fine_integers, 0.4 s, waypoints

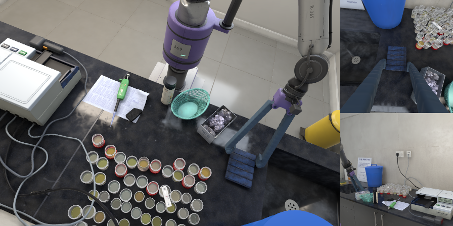R 742 470 34, 41 -2 -91, -5 -100 0, 108. Camera 1156 162 828, -51 -5 -86, -35 93 15
74151,46981,3427,30642,-781,6558,10821

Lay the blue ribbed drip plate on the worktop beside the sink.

73539,46677,2482,30634,-789,6557,9231
